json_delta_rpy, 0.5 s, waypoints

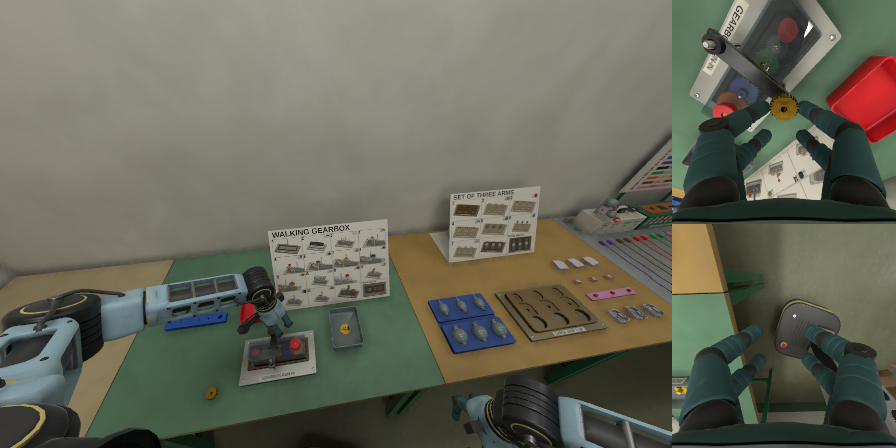R 261 -255 128, -1 0 -100, -95 -32 0, 41, tips 19 -29 131, 19 28 131, -19 28 131, -19 -29 131. L 414 258 95, 4 -2 -100, 49 87 0, 27, tips 19 21 131, 19 -23 131, -19 -22 131, -19 22 131. Base. Camera 136 16 780, 74 15 -66, 20 -98 0

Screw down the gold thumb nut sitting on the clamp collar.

{"right": {"position": {"x": 0.0, "y": 0.2, "z": 0.1}, "index": {"index_x": 0.0, "index_y": 0.3, "index_z": 0.1}, "middle": {"middle_x": 0.0, "middle_y": 0.4, "middle_z": 0.1}, "ring": {"ring_x": 0.0, "ring_y": -0.4, "ring_z": 0.1}}, "left": {"position": {"x": 2.0, "y": 14.0, "z": 0.2}, "rotation": {"roll": -0.2, "pitch": -0.4, "yaw": 44.5}, "grip": 0.07, "thumb": {"thumb_x": 0.3, "thumb_y": -20.4, "thumb_z": -7.7}, "index": {"index_x": 0.0, "index_y": 28.7, "index_z": -11.7}, "middle": {"middle_x": 0.0, "middle_y": 29.1, "middle_z": -12.0}, "ring": {"ring_x": 0.0, "ring_y": -29.1, "ring_z": -12.0}}}
